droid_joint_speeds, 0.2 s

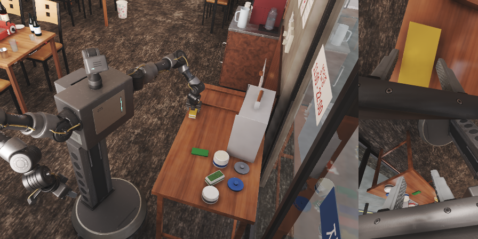R joints 10 134 -21 132 -31 45 -128, 301 -410 390, 0 44 -90, -100 1 0, 46. L joints 82 89 -127 92 -57 -25 28, 214 737 46, -17 40 -90, 92 38 0, 69. Torso joints 770. Base. Camera 1003 -757 1411, -39 64 -66, 82 57 7

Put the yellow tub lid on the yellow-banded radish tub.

[0.01, 0.00, -0.02, -0.01, 0.00, 0.00, -0.02, 0.58, 0.01, 0.02, 0.01, 0.03, -0.03, -0.02, 0.01, 0.36, 0.001, 0.000, 0.000, 0.00]
